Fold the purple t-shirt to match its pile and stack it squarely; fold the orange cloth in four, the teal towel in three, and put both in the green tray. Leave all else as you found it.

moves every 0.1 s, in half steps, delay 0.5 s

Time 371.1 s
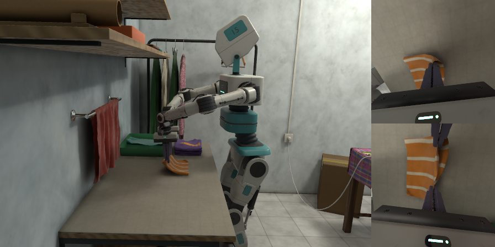C512 R478643682505599486401507508003e499558760 L478642647507600506401507508002e526550595

R501472502500498504500 L504470502500498504500
R504470502500498504500 L505470501500498504500
R502470503500498504500 L504470502500498504500
R501468502500498504500 L502470503500498504500
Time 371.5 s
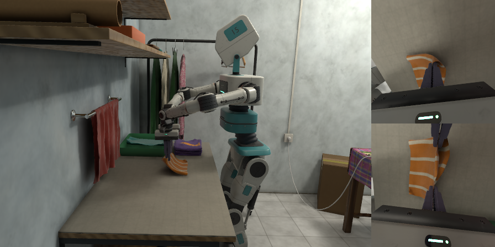C512 R479639682504599486400505507003e499557761 L478639647505600506400505506002e526549594

R499470503501498506500 L502470503500498504500
R500470504501498506500 L502470503499498505500
R501472506500498504500 L500470504499498505500
R500472504500496504500 L500470504500498504500
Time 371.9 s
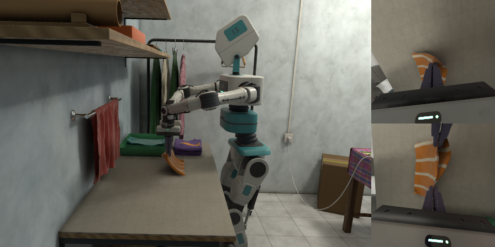C512 R479633682500599486400501505003e498553763 L479633647502600507400501505002e528545591

R500472504500496504500 L500472504500498504500
R500472504501498506500 L500474504501498506500e506482494
R500472507500498507500 L501472506500498507500
R500474507 L501472506500496504500
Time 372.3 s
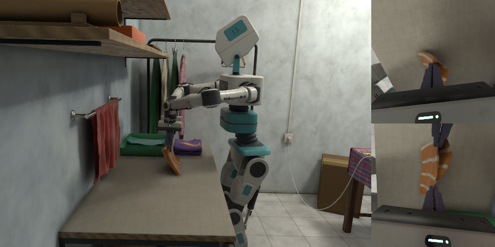C512 R479625683496599486400497504003e498548765 L479625648497600506400497504002e530541589

R498474508499496503500 L497474507500496504500
R495472508500496504500 L495474508499496503500
R490472511500496504500 L491472512498496504500
R483472515500494504500 L489470516499494505500
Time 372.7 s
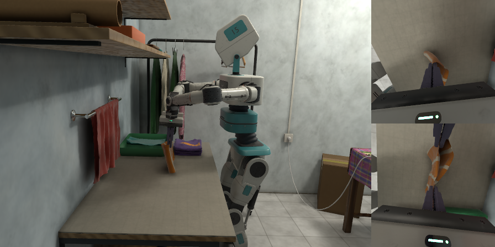C512 R479619684492599486400492501003e498544767 L480619649492599507400492502002e531538587

R478470518500494504500 L484472516500494504500
R476472519500494504500 L481474519499496503500
R472474519499494503500 L478474522499496503500
R468476521499496503500 L478474522500494504500
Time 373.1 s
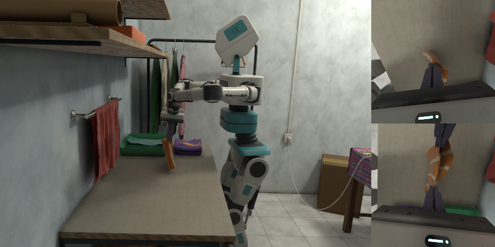C512 R478613686489598486401489499003e498541770 L479613651489599506401489499002e531535588

R468478521499496505500 L478478522500494504500
R470482523499494505500 L477482523499496505500
R470486523500494504500 L476488522499494505500
R470490520500496504500 L476490522500494504500
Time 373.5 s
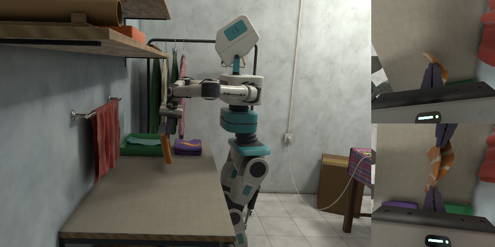C512 R474608690487598485401486495003e498539773 L475608655487599505401487496002e529533590

R470494520500496504500 L476492522500496504500
R470494520499496505500 L477494521500496504500
R470494520499494505500 L477496523499494505500
R468496521500494504500 L476496522499494505500
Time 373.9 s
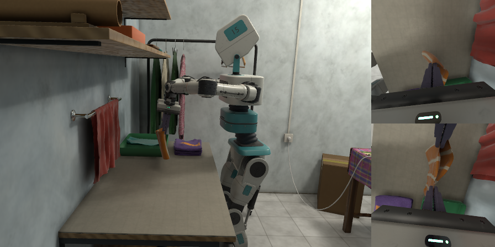C512 R466603695485597484402483491003e499537778 L470603660483598504402483491002e525531597

R467496522500496504500 L474496523500496504500
R468496521500496504500 L472496524500496504500
R467498522500494504500 L472498524499494503500
R465498523499494503500 L472498524499494505500
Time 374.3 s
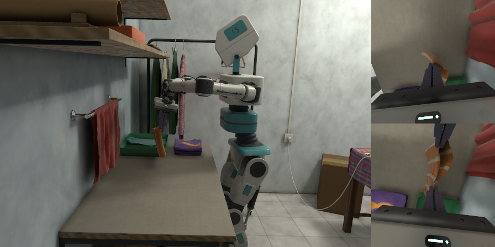C512 R460602700482597482403480487003e500537781 L465602665480598503403480487002e522530602

R465498523498496504500 L471498525499494505500
R465496523499496505500 L471498525500496504500
R463498524500494504500 L471498525500496504500
R463498524500494504500 L469498526500494504500
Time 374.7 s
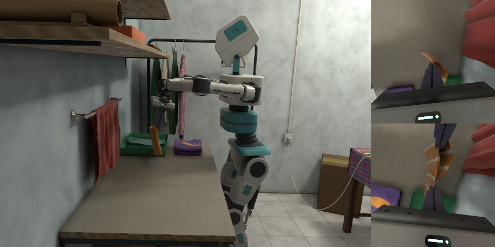C512 R454601704480596482404477484003e501537783 L459601669477597502404478485002e519530606

R463498524500496504500 L466498525500494504500
R462498525499496505500 L466498525499496505500
R464498522499496505500 L470498523499496505500
R467498520500496504500 L472500524500496504500
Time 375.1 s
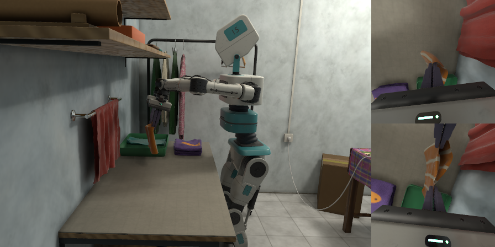C512 R446600709478596480405474481003e502538785 L453601675475597501405475481002e516530614

R471498518499496503500 L475500520499496503500
R473500517499496503500 L478498518499496503500
R476500514 L480498514
R481500511501498502500 L484500512500498504500
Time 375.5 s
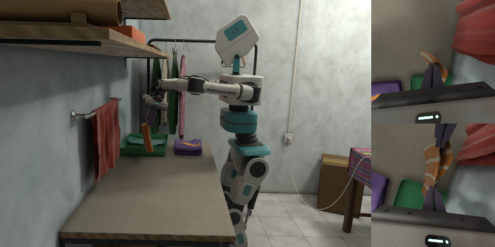C512 R438600714476595479407471477003e502538786 L446600680472596499407472478002e514531622

R485500509501498502500 L487500510
R488500507 L491500508
L494500506
hold
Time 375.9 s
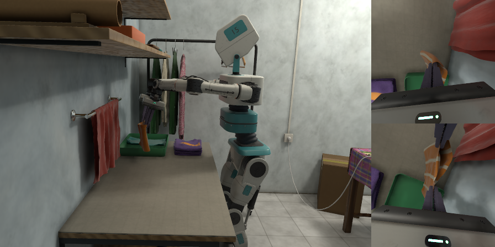C512 R431600719475594478408469475003e502539786 L440600685470595498408470475002e512532631

hold
hold
hold
hold
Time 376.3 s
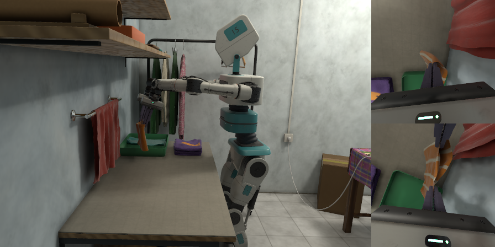C512 R428600720474594478409469474003e501539785 L438600686469595498408469474002e512532634

hold
hold
hold
hold
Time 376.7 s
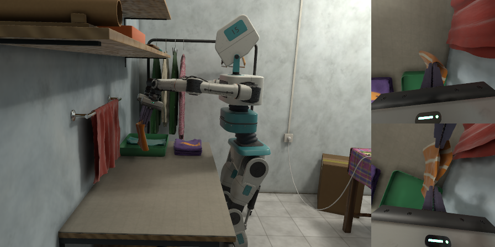C512 R428600720474594478409469474003e501539785 L438600687468595498408469474002e512533634

hold
hold
hold
hold
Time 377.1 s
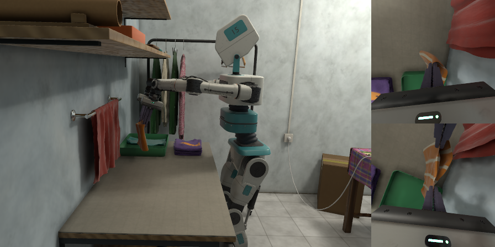C512 R428600720474594478409469474003e501539785 L438600687469595498408469474002e512533634

B500500492
B500500477
R499498503 B500500459
R500500504498500501500 L500500504 B500500446
R500500504 B500500438
B500500438
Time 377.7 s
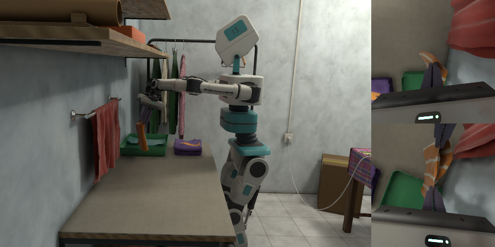C512 R428600720474594478409469474003e502539786 L438600687469595498408469474002e511533635

B500500445
B500500457
B500500474
hold
